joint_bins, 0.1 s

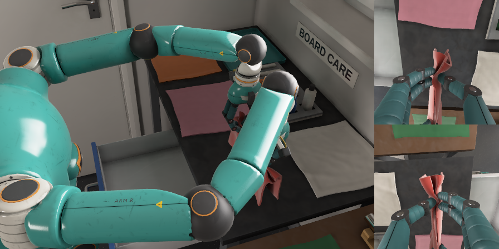R joints 115 52 -61 72 91 -105 -134, 612 -163 935, -1 1 -100, -100 -1 1, 2, tips 0 -9 143, 12 10 145, -12 10 145. L joints 127 26 -69 48 -87 101 51, 616 -12 935, -1 0 -100, 100 0 -1, 3, tips 0 10 143, 12 -11 145, -12 -11 146. Torso joints 358. Base. Camera 263 -681 1622, 21 70 -68, 96 -29 -1

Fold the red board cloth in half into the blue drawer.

129 128 128 127 128 127 127 0 128 128 128 128 128 128 128 128 128 129 128 128 127 128 129 127 0 128 128 128 128 128 128 128 128 128 128 128 128 128
